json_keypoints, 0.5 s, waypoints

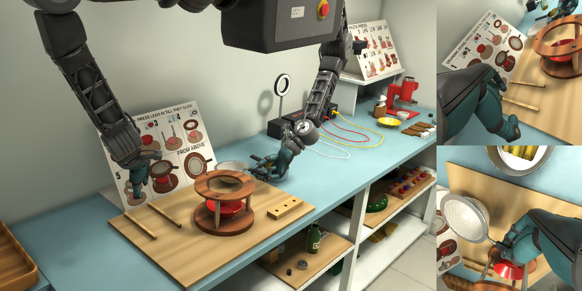R 110 -72 882, 33 94 -9, -3 -8 -100, 1, tips 17 37 124, 24 54 125, 6 52 124, -10 40 60. L 122 374 970, 0 0 -100, -70 71 0, 34, tips 15 -13 109, 15 -80 110, 6 -43 74, -10 -40 66. Base. Camera -708 892 1538, 66 -63 -41, -69 -73 2
{"right": {"points": [70.3, -184.4, 892.0, 110.4, -70.8, 892.2, 109.7, -72.5, 871.0], "thumb": [17.0, 37.1, 123.7], "index": [24.1, 54.5, 125.3], "middle": [6.3, 52.4, 124.2], "ring": [-9.8, 40.5, 59.9]}, "left": {"points": [122.2, 374.3, 1090.1, 103.2, 393.1, 970.0, 141.1, 354.8, 970.1], "thumb": [15.2, -13.0, 109.3], "index": [15.4, -80.3, 110.5], "middle": [6.1, -43.5, 73.9], "ring": [-9.8, -40.4, 65.9]}, "base": [0.0, 0.0, 0.000]}

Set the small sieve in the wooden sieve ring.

{"right": {"points": [40.4, -150.1, 981.3, 93.4, -42.0, 982.0, 93.2, -43.6, 962.1], "thumb": [20.3, 75.5, 101.5], "index": [19.1, 33.0, 114.3], "middle": [4.3, 34.3, 112.7], "ring": [-9.8, 41.5, 56.9]}, "left": {"points": [122.3, 374.9, 1090.1, 102.9, 393.2, 969.9, 141.4, 354.8, 970.2], "thumb": [15.1, -12.8, 109.4], "index": [15.9, -81.6, 109.7], "middle": [6.1, -43.5, 74.0], "ring": [-9.9, -41.1, 65.1]}}
